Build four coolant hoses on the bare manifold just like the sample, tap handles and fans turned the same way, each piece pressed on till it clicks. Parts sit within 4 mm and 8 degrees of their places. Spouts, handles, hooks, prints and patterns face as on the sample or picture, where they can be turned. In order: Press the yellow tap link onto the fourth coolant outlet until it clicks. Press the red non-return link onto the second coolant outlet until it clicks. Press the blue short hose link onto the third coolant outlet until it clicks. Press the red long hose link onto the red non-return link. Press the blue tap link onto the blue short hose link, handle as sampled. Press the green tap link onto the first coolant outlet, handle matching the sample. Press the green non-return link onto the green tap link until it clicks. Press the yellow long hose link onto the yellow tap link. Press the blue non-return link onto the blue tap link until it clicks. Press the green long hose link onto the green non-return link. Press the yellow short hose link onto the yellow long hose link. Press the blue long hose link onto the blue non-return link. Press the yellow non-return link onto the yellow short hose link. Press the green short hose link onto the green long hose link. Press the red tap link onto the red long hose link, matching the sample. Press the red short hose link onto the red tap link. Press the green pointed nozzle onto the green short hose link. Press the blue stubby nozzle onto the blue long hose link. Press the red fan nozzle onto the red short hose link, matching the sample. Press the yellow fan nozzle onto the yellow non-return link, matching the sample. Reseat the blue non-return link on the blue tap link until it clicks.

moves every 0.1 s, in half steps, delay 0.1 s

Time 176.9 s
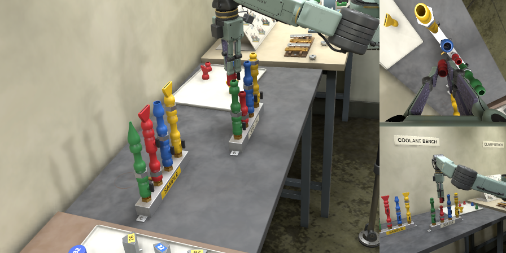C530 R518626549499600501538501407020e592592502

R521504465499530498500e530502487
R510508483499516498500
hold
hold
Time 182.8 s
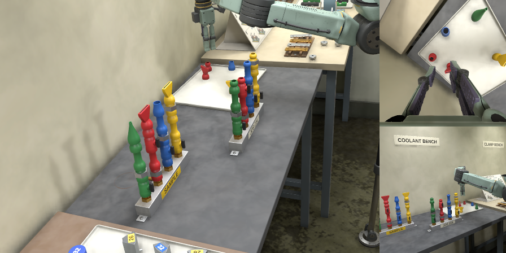C530 R499653670501600500534500406032e540599590

R491538536
R493522512
hold
hold
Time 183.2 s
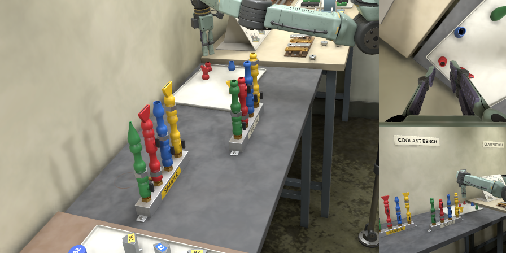C530 R498658675500600500535500406032e540602595

R500500500
hold
hold
R500518500
R500536500
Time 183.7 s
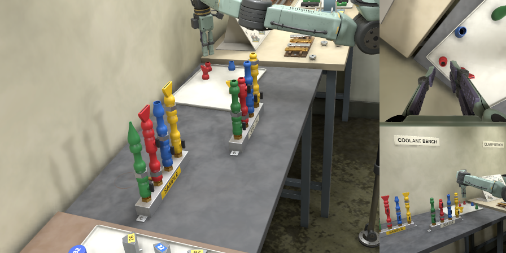C530 R498659675500600500535500406032e539602595

R499554498
R500558500
R502550499
R500532500500500500468
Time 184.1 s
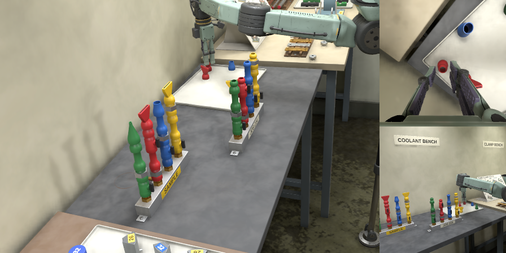C530 R498670675500600500535500406032e538608594

R499514498
R500506500
R500502500
hold
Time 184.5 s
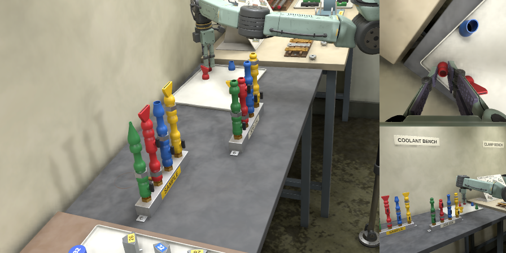C530 R498672675500600500535500406021e538609594

hold
hold
hold
R499488498
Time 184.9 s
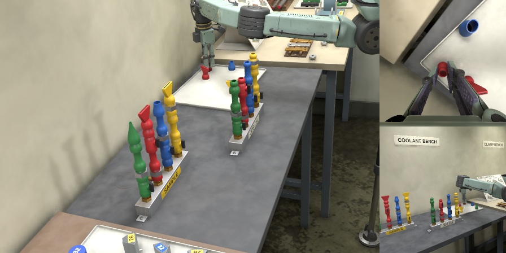C530 R498672675500600500535500406020e538609594

R502472491
R504446476
R508428456
R511420435
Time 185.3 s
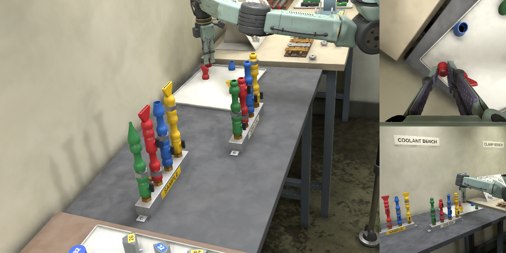C530 R499662670499600500534500406020e538603589

R514424417
R518432408
R518438401e521454407
R519444397
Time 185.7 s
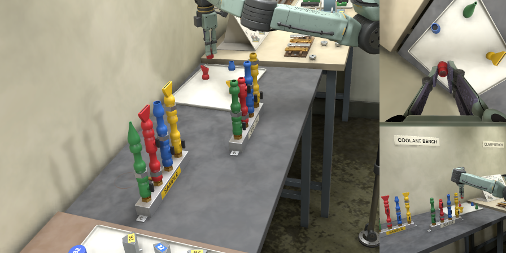C530 R502648652499600501535501406020e541594570

R520446393
R520452393
R520456395
R519458391
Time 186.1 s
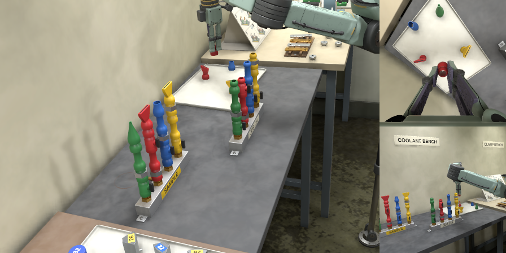C530 R506638630499600500535501406020e548588550

R519458391
R518462389
R520464386
R520466386
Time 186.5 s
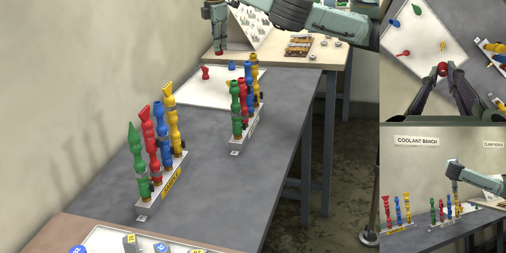C530 R510629607499600500535501406020e559585532

R518468389
R520470386
R521472384e567498437
R520474386
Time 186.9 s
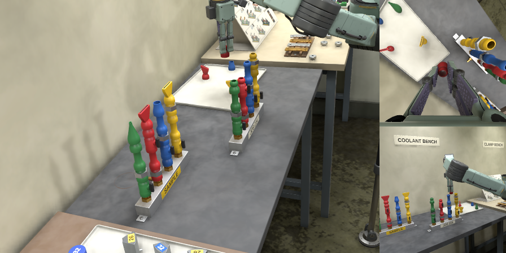C530 R514623584499600501535501406020e572585518

R520478386
R520482388
R520486386
R518494389
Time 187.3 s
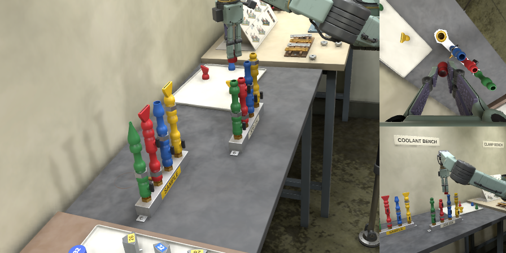C530 R519619560500600501534501406020e586588507

R517504398
R514514423e545512475
R509518452e536494488
R503512481e524482497
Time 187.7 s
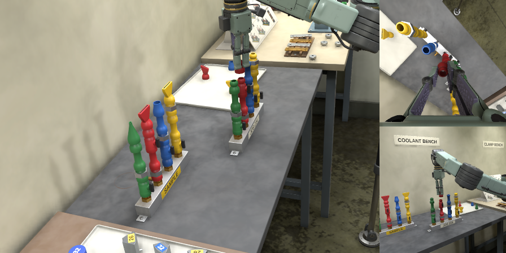C530 R521621543500600501535501406020e596590501

R500506494e513480503
hold
hold
hold
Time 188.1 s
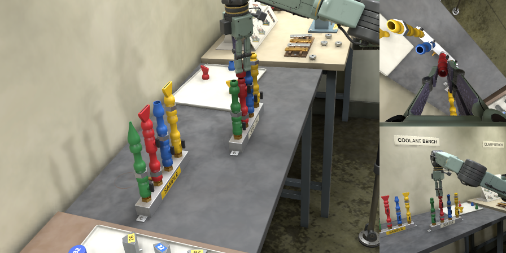C530 R521622542500600500535500406020e597588502

R499506502
R499514502
R500522500
R500524500
R500526500
